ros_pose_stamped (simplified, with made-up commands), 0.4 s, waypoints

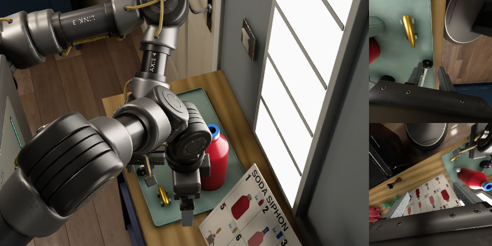R 454 -48 1066, 0 0 -100, 0 100 0, 110. L 362 176 820, -8 20 -98, -100 3 8, 39. Camera 406 -647 2100, 5 60 -80, 100 -8 0
right_pose: {position: {x: 0.4542, y: -0.0482, z: 1.0656}, orientation: {x: 0.000, y: 1.000, z: 0.000, w: 0.000}}
right_gripper: {position: 0.1100}
left_pose: {position: {x: 0.3617, y: 0.1762, z: 0.8202}, orientation: {x: -0.689, y: 0.716, z: 0.099, w: 0.041}}
left_gripper: {position: 0.0391}

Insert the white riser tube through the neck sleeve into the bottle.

right_pose: {position: {x: 0.4544, y: -0.0480, z: 1.0655}, orientation: {x: 0.000, y: 1.000, z: 0.000, w: 0.000}}
left_pose: {position: {x: 0.3615, y: 0.1760, z: 0.7953}, orientation: {x: -0.690, y: 0.716, z: 0.098, w: 0.041}}
